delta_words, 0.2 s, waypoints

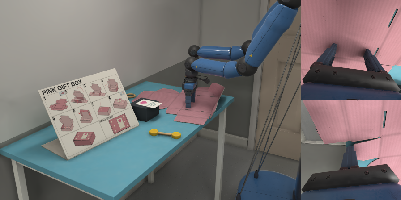R 246 670 2008, -3 100 6, -35 4 -94, 0. L 208 683 1752, 0 100 0, -35 0 -94, 80. Base. Camera 697, -1 35 94, 100 2 0

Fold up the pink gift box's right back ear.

R left 7 up 20 near 9 tipaway 0 open 1 L right 1 down 14 near 2 tipaway 0 open 1 B500500500
